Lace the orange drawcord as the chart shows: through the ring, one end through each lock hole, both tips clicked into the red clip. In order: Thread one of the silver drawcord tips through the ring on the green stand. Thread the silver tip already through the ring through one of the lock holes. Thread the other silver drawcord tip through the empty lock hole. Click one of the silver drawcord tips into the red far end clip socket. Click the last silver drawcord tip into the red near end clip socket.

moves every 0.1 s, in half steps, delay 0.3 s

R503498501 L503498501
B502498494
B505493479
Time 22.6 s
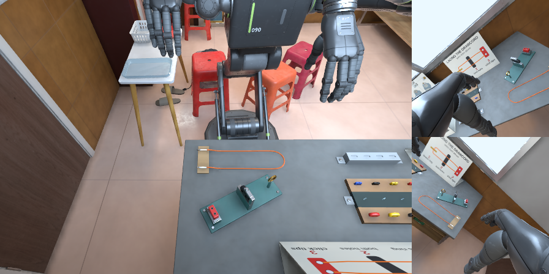C553 R477570377500600500507500400096t515488623i521606624m504606625r487607622l472604602e431534466 L560585353500600500493500600096t515512623i521394624m504394625r487393622l472396602e632558400

B510486462
R496500500 B513482450
B513482450
B510486460
B505493480
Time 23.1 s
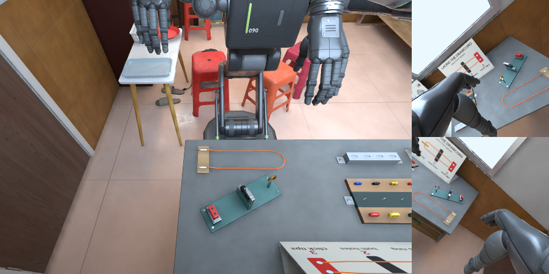C553 R467569380500600500500500400096t515488623i521606624m504606625r487607622l472604602e428534471 L549584350500600500500500600096t515512623i521394624m504394625r487393622l472396602e625558394

hold
hold
L506498503
hold
R492502497
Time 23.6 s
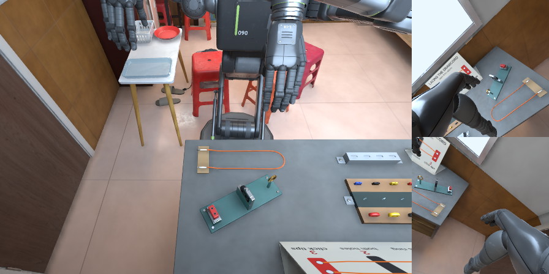C553 R452570385500600500490500400096t515488623i521606624m504606625r487607622l472604602e422533480 L531585347500600500510500600096t515512623i521394624m504394625r487393622l472396602e610558381

hold
hold
hold
hold
hold
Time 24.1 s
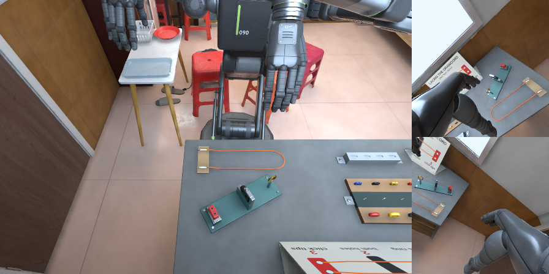C553 R452570385501600500490500400096t515488623i521606624m504606625r487607622l472604602e422534480 L531585347501600500510500600096t515512623i521394624m504394625r487393622l472396602e610558381

hold
R502508499e492518493 L500508500e492536489
R504524498e485542485 L502526499e482582474
R503544496502500499500e481564481 L504546498502500499500e472620465
R501546497e483572484 L503550496e466624466
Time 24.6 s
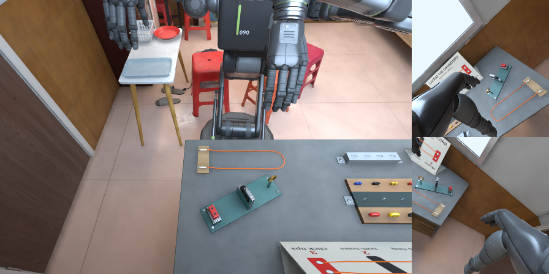C553 R452570385500600500490500400096t515488623i521606624m504606625r487607622l472604602e422534480 L531585347500600500510500600096t515512623i521394624m504394625r487393622l472396602e609559381

R501538502e486568487 L502540499e462612470
R503518505498500501500e490548494 L503520505e467580479
R504502507 L504502507498500501500e479540491
L504492507e490510498
Le498500501
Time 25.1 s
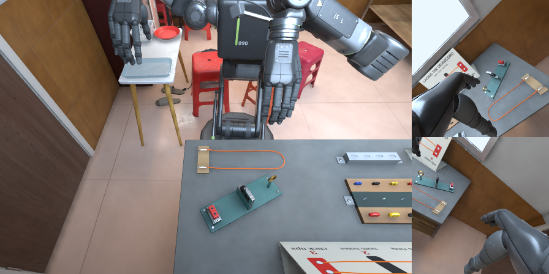C553 R452580384501600501490501400096t515488623i521606624m504606625r487607622l472604602e419547477 L531595346500600501510499600096t515512623i521394624m504394625r487393622l472396602e603583374

hold
hold
hold
Li499500500m500507500r500502500
Li497500500m500533494r500520501l501508504
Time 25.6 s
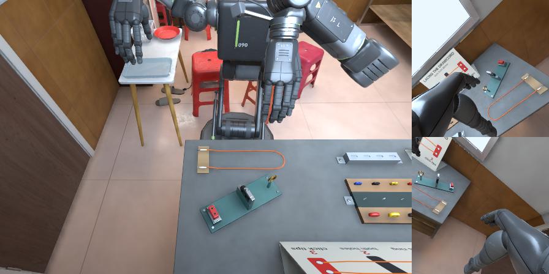C553 R452580385501600500490500400096t515488623i521606624m504606625r487607622l472604602e418550477 L531595347500600500510500600096t515512623i521394624m504394625r487393622l472396602e601588373

Li495500500m501556473r501552487l503537506
Li495500500m502552456r502563458l507561486
R504498503 Lm502530460r502544447l507556457
Lm501509477r502516459l505528452
Lm501503491r501502485l501504470
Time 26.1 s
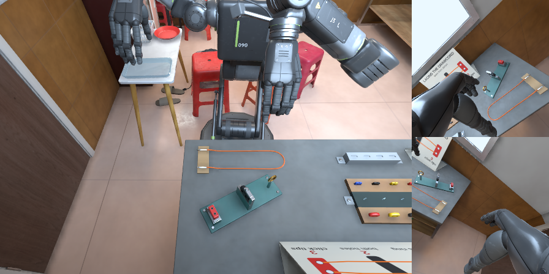C553 R452580385501600500490500400096t515488623i521606624m504606625r487607622l472604602e418550477 L531595347500600500510500600076t515512623i517395624m505448601r488444609l474433608e601588373

Lm500500494r500500498l500499493
Lr500500498l500500498
Lr500500498
Lr500500498
Lr500500498
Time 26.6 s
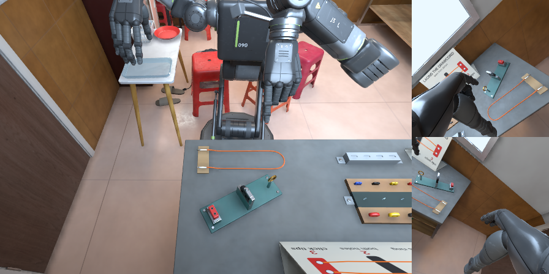C553 R453580385501600500490500400096t515488623i521606624m504606625r487607622l472604602e418550477 L531595347500600500510500600072t515512623i515395624m506457575r490460570l479461562e601588373

Rm500499500
Ri498500500m500488501r500494501l500499500
Ri496500500m500457488r500467498l502482507
Ri495500500m502442464r502438474l505451500
Rm502455454r502444453l507437475
Ri498500500m502479464r503467451l505454453
Rr502492471l503482460
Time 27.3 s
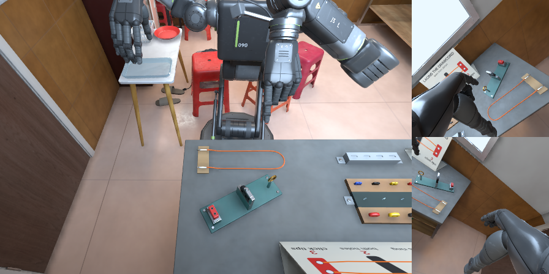C553 R453580385501600500490500400088t515488623i518605624m504578621r487586622l473595607e418550477 L531595347500600500510500600072t515512623i515395624m506456574r490460566l479461560e601588373

Rm500498493l500499479
Rm500499495l501500496
Rr500501496l501501496
hold
Rr500500498l500500499
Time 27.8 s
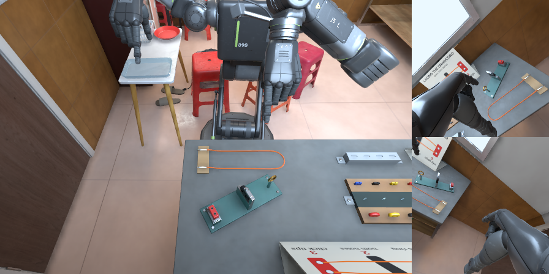C553 R453580385501600500490500400072t515488623i516605624m506544578r490539570l478538563e418550477 L531595347500600500510500600072t515512623i515395624m506456574r490460566l479461560e601588373

Rr500500499l500500499
R499498503
R495498503499502498500
R486500503497506495500
R478502500496508493500e491520514
R469504501495510491500l500500501e489524517
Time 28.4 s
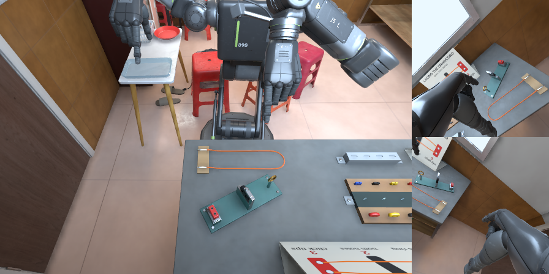C553 R452580385501600500490500400072t515488623i516605624m506543574r490540567l479539559e418551477 L531595347500600500510500600072t515512623i515395624m506456574r490460566l479461560e601588373

R462506502494512488500e486530521
R456510503493516486500e482540521
R454518502493516483500e481548519
R453524497492516481500e480552517
R456528494492516480500e478558514
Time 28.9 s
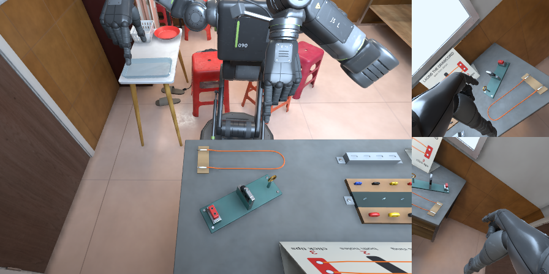C553 R445581385509600496482497402072t515488623i516605624m506543574r490540566l479539560e415557481 L531595347500600500510500600072t515512623i515395624m506456574r490460566l479461560e601588373

R459534490493516479500e478562509
R465542485495514478500e478568500
R473548478495510478500e479568495
R483550473495508478500e480570483
R496552466496506479500e483564475
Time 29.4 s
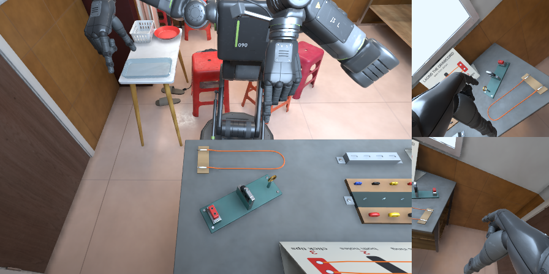C553 R435588383523597488469496405072t515488623i516605624m506543574r490540566l479539560e410569483 L531595347500600500510500600072t515512623i515395624m506456574r490460566l479461560e601588373

R508552460497504481500e484562465
R521550453498500483500e486558456
R532548449499498485500e487548446
R542544446500496487500
R549538447500494491500e495532439
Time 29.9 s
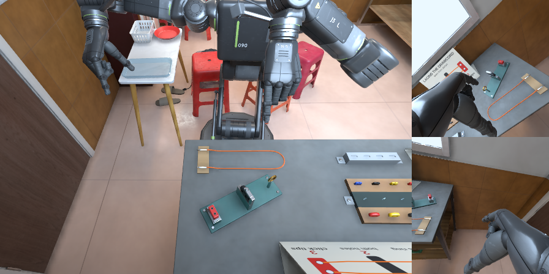C553 R432600375540590483463499407072t515488623i516605624m506543574r490540566l479539560e406585479 L531595347500600500510500600072t515512623i515395624m506456574r490460566l479461560e601588373

R555532449500492496500e499522437 Le500498500
R560526451499490498500e501512436
R561522452501490502500e502498438
R558518456502492504500e506494438
R552514461499492507500e506490447
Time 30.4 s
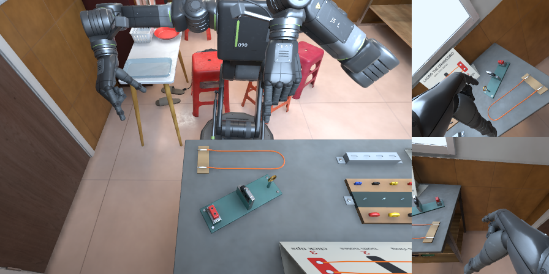C553 R442611362550585485467503406072t515488623i516605624m506543574r490540566l479539560e404595464 L531595347500600500510500600072t515512623i515395624m506456574r490460566l479461560e601587373

R549512468499492507500e507490453
R542508473500494509500e510482454
R535504477500494509500e508480464
R529502482498496510500e508480471
R522502486497496508500e508484476
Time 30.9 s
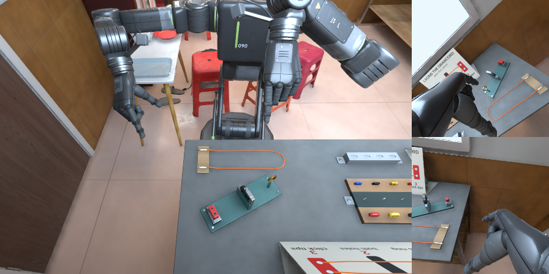C553 R455616352548587489474502403072t515488623i516605624m506543574r490540566l479539560e406594450 L531595347500600500510500600072t515512623i515395624m506456574r490460566l479461560e601588373

R518500491498498505500e505488484
R512498494500498504500e504494487
R508498498e503496492
hold
hold
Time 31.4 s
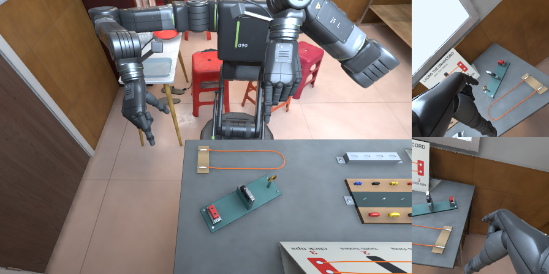C553 R461617347542590491478500403072t515488623i516605624m506543574r490540566l479539560e407589443 L531595347500600500510500600072t515512623i515395624m506456574r490460566l479461560e601587373

hold
hold
R504496503
hold
R505494504
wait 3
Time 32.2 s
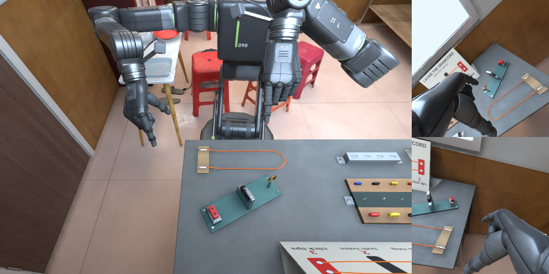C553 R462617346541591491478500402072t515488623i516605624m506543574r490540566l479539560e408589442 L531595347500600500510500600072t515512623i515395624m506456574r490460566l479461560e601587373

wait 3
R503498501t500502501i500498501 L473530487499498503500t500498501i500508502e493496499
Rt500507501i499493501 L443562473497494506500t500493502i500513502e487488500
Rt500512501i499489501 L424582463497492508500t500488501i500516497e476482501
R500496500t500514501i500488501 L422580464496492509500t500487501i500512494e470482502
Ri500487493 L425582465496492509500t500490500i500511487e455504501
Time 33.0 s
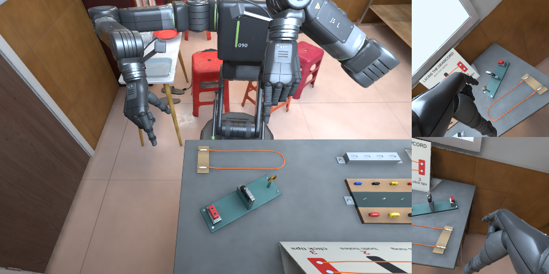C553 R462617347541591491478500402070t515488623i516604624m506543574r490540566l479539560e408589442 L528598345499600500509500600069t515512623i515399625m506456574r490460566l479461560e600587373

Ri500487487 L426582467496492509500i501511485e444528500
Rt500501497i501488483 L425580465496492509500t500498497i501511489e436542502
Rt500504493i501490488 L425582465496494509500t500495493i501510495e430546505
Rt500510486i501490494 L436582468496494509500t501490485i501509499e440532506
Rt500511484i501490499 L449582477497494506500t501489484i502512500e453524509
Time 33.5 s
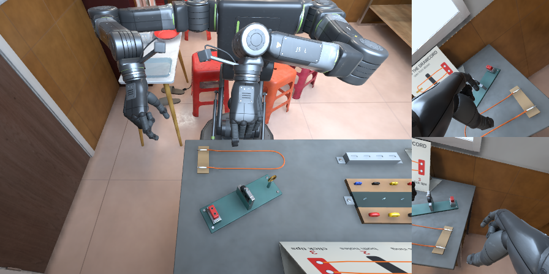C553 R462617347541591491478500402045t515504625i515584619m506543574r490540566l479539560e408589442 L511617337494600497502503600043t515496625i515420613m506456574r490460566l479461560e592586373

Rt501511487i502488500 L473576487t501490488i501505500e471524506
Rt501510494i501495500 L489566497t501490494i501505499
Rt501510498i500495500 L500542500499500503500t501490498i500503500
Rt501510500i500497500 L501516502t501489499i500503500
Rt501508500 Lt501491500
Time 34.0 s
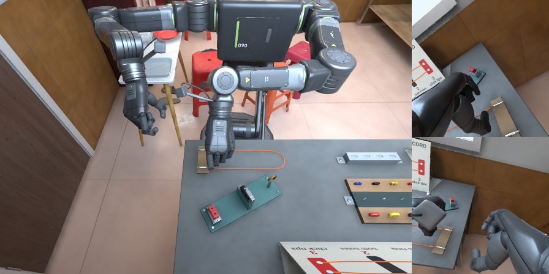C553 R462617347541591491478500402022t516518607i518566608m506543574r490540566l479539560e408589442 L496639329489599495497505600022t516483608i518435608m506456574r490460566l479461560e579596375

Rt500503500i500499500 Lt500501500i501503499l500500499
Rt500500498i501494498m500500499r500500498l500500499 Lt500497498i501508496m500500498r500499498l501499498
Rt500498500i500499500m500500501r500500499 Lt500499500i499500500m500500501r500499500l501500500
Rt500502500 Lt500497500i499498501m500500501
Rt501506498i501496498m500500499r500500499l500500499 L504496503t500499500i500498501m500500501l500500501
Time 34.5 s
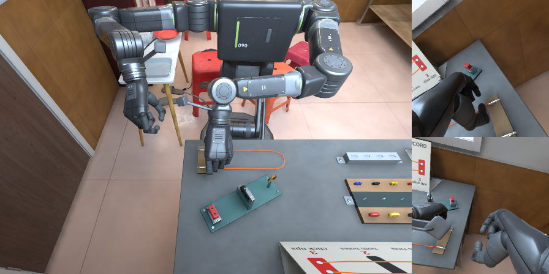C553 R462617347541591491478500402009t517529607i518563608m506543574r490540566l479539560e408589442 L496643329488599495497505600008t518471607i518438608m506456574r490460566l478461560e579597375

Rt501501500i500501500m500501500r500500501l500500501 Lt500499500i500498500
Rt500501500 Li500499500
L504496503
Rm500500501
hold
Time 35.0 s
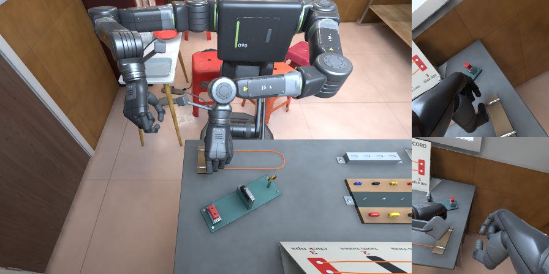C553 R462617346541591491478500402004t518532605i519559607m506543573r490540565l479539559e408589442 L496642330488599495497505600006t517469606i518439607m506456574r490459566l479461560e579597375

L499504503500502500500
L495516503500506500500
L493528504500508500500
L493530504498506501500
L495526503498504501500
L499522503
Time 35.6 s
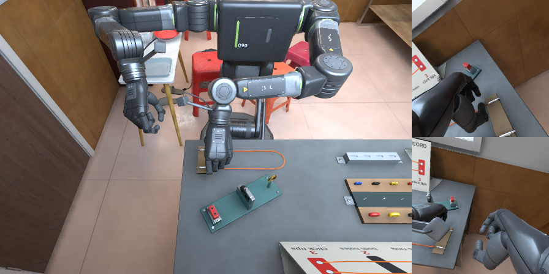C553 R462617347541591491478500402006t517531606i518562608m506544574r490540566l478539560e408589442 L495644330488599495499505600006t517468606i518438608m506456574r490459566l479461560e579598375

L503514501
hold
hold
Lt500498500i500502500
Lt500495500i500505500
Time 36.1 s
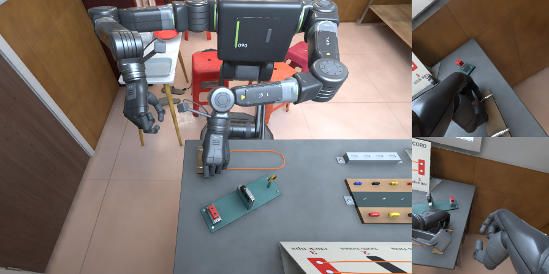C553 R462617346541591491478500402006t517531606i518562608m506544574r490540566l478539560e408589442 L494650330488599495502505600006t517468606i518438608m506456574r490459566l479461560e579602375

hold
Li501505500
Li501505500
Li501505500
L501498502t500499501i500505500
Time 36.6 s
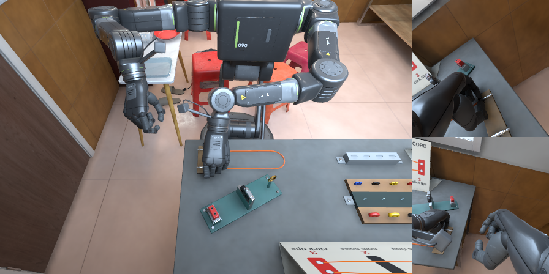C553 R462617346541591491478500402006t517531606i518562608m506544574r490540566l478539560e408589442 L494650330488599495502505600000t518464606i518442608m506457574r490459566l479461560e579602375

Lt500500501i499500500
Lt500500499i500502498r500500499
Lt501498498i501503497m500500498r500500497l500500498
L501496502m500500497
L504476503t500497499i500503499m500500497r500500497l500500497
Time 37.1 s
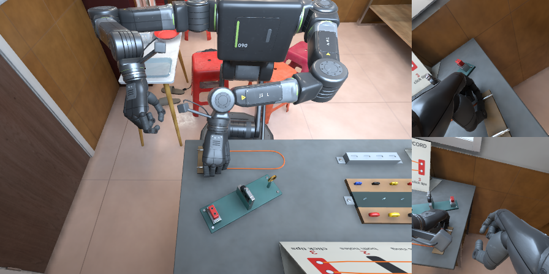C553 R462617346541591491478500402006t517531606i518562608m506544574r490540566l478539560e408589442 L494650330488599495502505600000t518463606i519446608m506457574r490459566l479461560e579602375

L508452503500502500500i500504499m500500497r500500497e505472497
L528440501498508501500t500496498m500500497r500500497l501499498e534466491
L553442502496516502500t501495498i501505498m500500497r500500497l501499498e568470487
L583454499496524500500t501494498i501506497m500500497r500500497l501499498e602482487
L598460501496528500500t501494497m500500497l500500498e619488494
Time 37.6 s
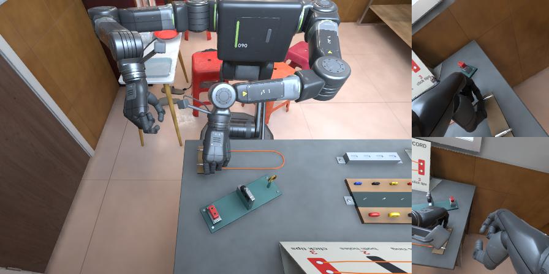C553 R462617346541591491478500402006t517531606i518562608m506544574r490540566l478539560e408589442 L495645330488599495503506600000t518463606i519448608m506456570r490459562l479461557e580600375

L605466502496532502500t500493497m500500497r500499497l500500498e625492502
R507500501499502498500 L605468502496532502500i501506496m500500497l500500498e625492511
R537510492496514493500 L602470496496534502500
R570518479493526486500 L598472489495534503500t501493497m500499498r499499498l500499498
R596526472491532482500 L596476477493538504500
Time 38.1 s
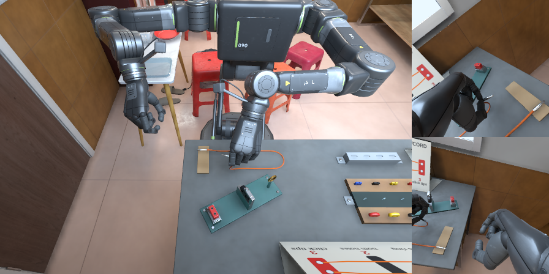C553 R462617346541591491478500402006t517531606i518562608m506544574r490540566l478539560e408589442 L515635330486599494525509596000t517463606i519448608m506456565r490459558l479460553e604595373

R601526469490534481500e529500431 L592482465493538504500t501495498i501505498r499499499
R600526470490536481500e536506422 L586486457494540505500t501497498i501503498m500500501r500499501
R597524470490536481500e544512416 L577488453492540506500t501496498i501504498l500500501
R594526473493534483500e556518408 L563494449490540507500t500495497i501505497
R593524474497530486500e563516408 L547502444489538510500t500494497
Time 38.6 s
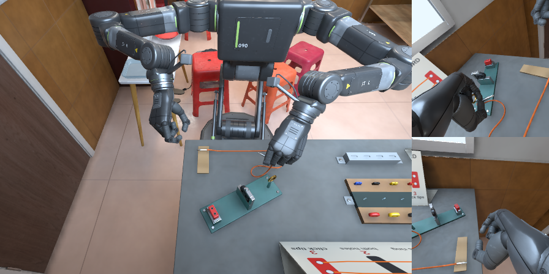C553 R481623340548584476457499410006t517531606i518562608m506544574r490540566l478539560e411590432 L538630325482598494552515584000t518463607i519448608m506455563r490458556l478459551e630596380

R585522478502524490500e566512416 L523512441489536513500i501506497m500500499r500500499l501500500
R579518479505520493500e570508423 L504518439487534514500t501493497i501506496
R575518483507518496500e570506432 L485524454487528514500i501507496l500500499
R571518485507516496500e575506436 L475526470489524513500
R571516485508516498500e576506442 L470522486491518509500
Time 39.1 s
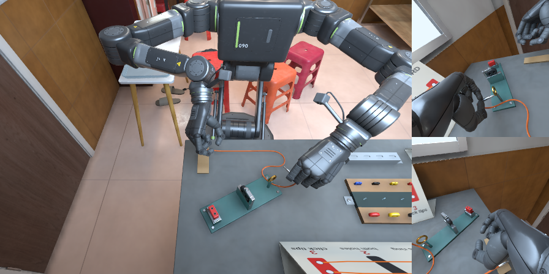C553 R503629333550577461436503423006t517531606i518562608m506544574r490540566l478539560e425593411 L550630311471596494574526562000t518463607i519448608m506455564r490457557l478459552e637601383

R571518485510516497500e579508445 L471522497492514506500
R573516484510516497500e582508450 L480510501i501506496
R567518485507514496500e577508457 Lt500495498i501504498
R545508490504510498500 Lt500496498m500500501r500500501l501500501
R517504498 L500498504500500500500m500500502r500500502l501500502
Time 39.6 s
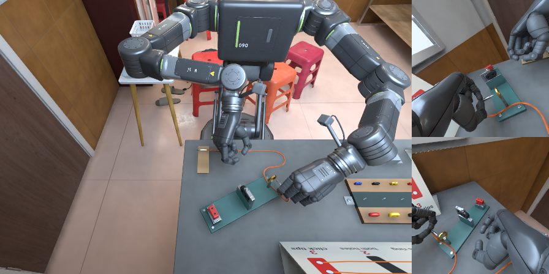C553 R521633328547579460426510433006t517531606i518562608m506544574r490540566l478539560e443594396 L543636305462592492581537546000t518463607i519448608m506456563r490457556l478459551e627610380

L499496503m500500503r500501502l501501502
Lr500501502
hold
hold
hold
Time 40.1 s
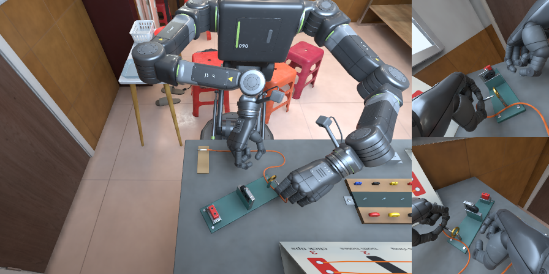C553 R528636326545580459422512438006t517531606i518562608m506544574r490540566l478539560e453595390 L543636305462592492581537546000t517463607i519448609m506456565r490458558l478459553e627611380

R498498501 L497498504
R496498502
hold
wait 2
R507496496514500509500 L494496505
R513494491526502516500 L489496513
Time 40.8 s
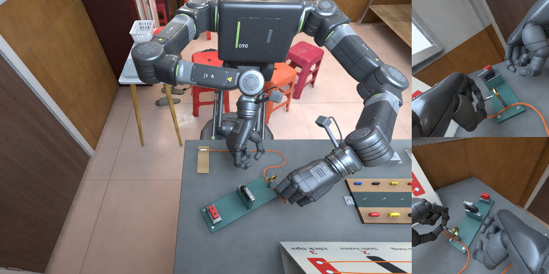C553 R528636326545580459422512438006t517531606i518562608m506544574r490540566l478539560e453595391 L543637305462592492581537546000t517463607i519448609m506456566r490459559l478460553e627611380

R520492487533502521500 L485496519
R519494488534502523500 L489498522501500502500
R519494488534500523500 L489498526
R517494489533500521500 L489498526
R518496486529500516500 L491496518
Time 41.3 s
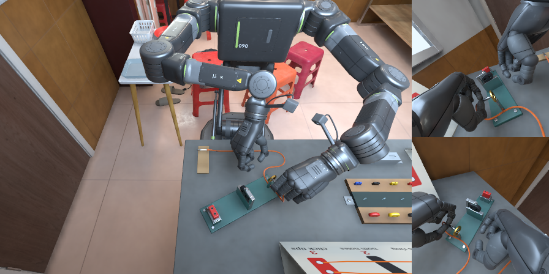C553 R530636325536589473421515441006t517531606i518562608m506544574r490540566l478539560e460592388 L541636307462592492581537546000t517463607i519448609m506456566r490459559l478460553e627611380

R518498484522502516500 L496496509
R515502481512502510500
R513504482
R510504484500500500500
R510502485
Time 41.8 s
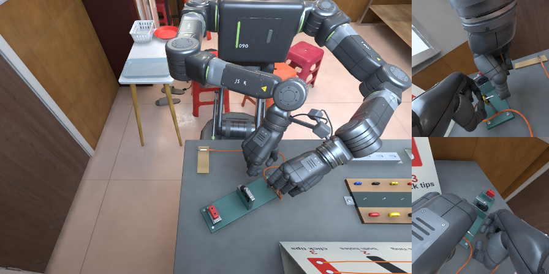C553 R535636321521598497418516446006t517531606i518562608m506544574r490540566l478539560e482588384 L539636311461592493580538546000t517463607i519448609m506456566r490459559l478460553e629611381

R506500490
hold
hold
hold
hold
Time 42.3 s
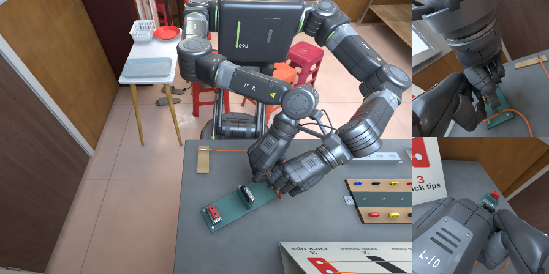C553 R537637318520598498418516445006t517531606i518562608m506544574r490540566l478539560e487589384 L539636311461592493580538546000t517463607i519448609m506456566r490459559l478460553e629611381

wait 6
Rt500504500i500496500
Rt500505500i500495500
hold
Ri500495500
Ri500495500
Rt500501500i501495500
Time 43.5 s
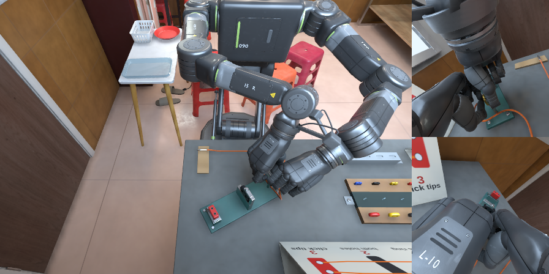C553 R537637318521598497418516446002t517534606i518560608m506544574r490540566l478539560e487589384 L539636311461592493580538546000t517463607i519448609m506456566r490459559l478460553e629611381

Rt500502500i501495499
Rt500503500
Rt500504500i500499500
Rt500501499i500498499l500500499
Rt501503497i501495497m500500498r500500498l501500498
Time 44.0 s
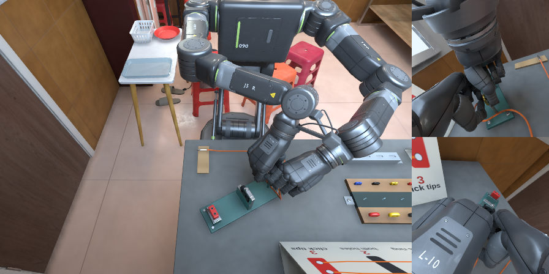C553 R537637318520598497418516446000t517537606i519553608m506543574r490540566l478539560e487589384 L539636311461592493580538546000t517463607i519448609m506456566r490459559l478460553e629611381

Rt501504496i501493495m500500497r500500497l501500497
Ri501494496m500500497
Rt500506497i501493496m500500497r500500497l501500497
Rm500500497r500500497
Rm500500497l501500498
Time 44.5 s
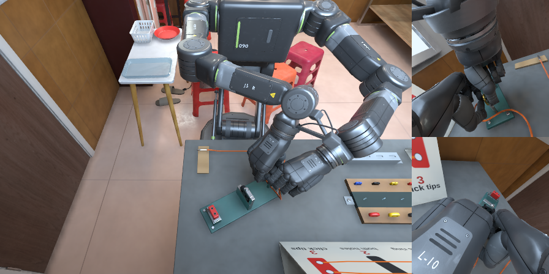C553 R537637318520598497418516446000t518538606i519553608m506544573r490540565l479539558e487589384 L539636311461592493580538546000t517463607i519448609m506456566r490459559l478460553e629611381

Rm500500497r500500497l500500498 Lm500500501l500500501
Lt500497498i500501498m500501502r500500501
Rm500500497r500500497l500500498 Lt500501499i499496499m500501505r500500503l501501504
Lt500504500i498491499m500502505r500500504l501501504
Rm500500497r499501498l500501498 Lt501505501i499490500r500500504l500500503
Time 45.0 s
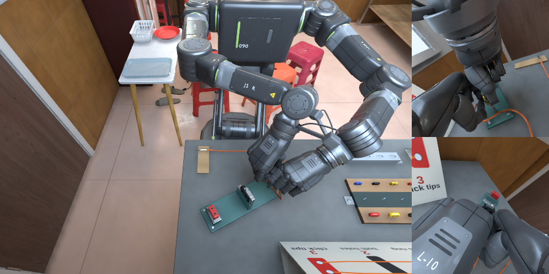C553 R537637318521598497418516446000t518538606i519552608m506544568r491540561l480539555e487589384 L539636311461592493580538546000t517463607i519449609m506456566r490459559l478460553e629611381

Lt500505501m500500502l500500502
Lt500503500m500500502r500500502l500500502
Rm500501498r500501499l500501499 Lt500501499m500499502
Lt500499499r500501501
R489498513 L503488501r500501501
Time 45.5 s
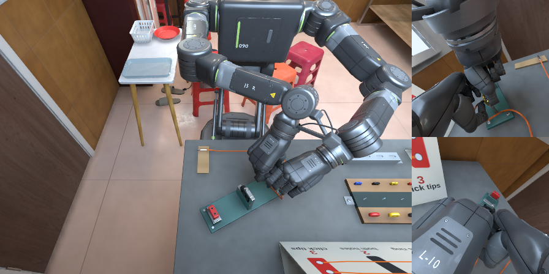C553 R537637318521598497418516446000t517538606i519552608m506544564r490540558l479540552e487589384 L539636311461592493580538546005t518468607i518439608m507458572r490459564l478460558e629611381

R481498528r500502499l500501499e465494502 L510476497
R469500536498492501500 L518466495499498498500
R461500538498482501500 L520464499501498497500
R458506531497472504500 L524470503503494494500
R457508522497464504500 L525476509507492492500
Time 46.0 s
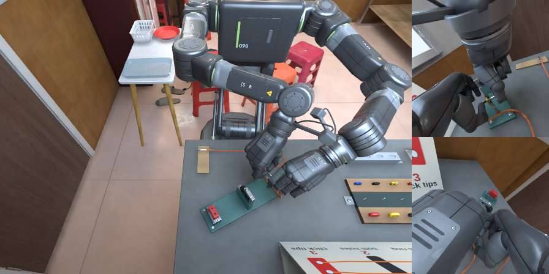C553 R535637321521598497418516445000t517538606i519552608m506545562r490542556l478541551e483588384 L540634310461592493580538546006t518468606i518438608m507457574r490460566l479461559e630610381

R459510517496458505500 L529480512510488488500e521464505
R458510515495458503500 L529482516511486487500
R456510516496458505500 L523486513508490489500
R455512517496458509500e436500524 L511492508
R450518517497460515500
